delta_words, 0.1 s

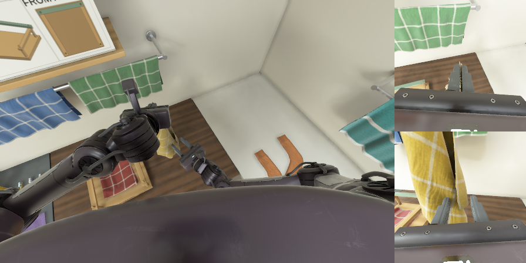R -86 654 312, -69 11 72, 72 0 69, 39. L -134 384 303, -11 57 81, 99 0 14, 2. Base. Head -8 60. Camera 1636, 0 87 50, 100 0 0

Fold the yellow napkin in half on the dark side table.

R right 0 L right 0 open 1 B500500500
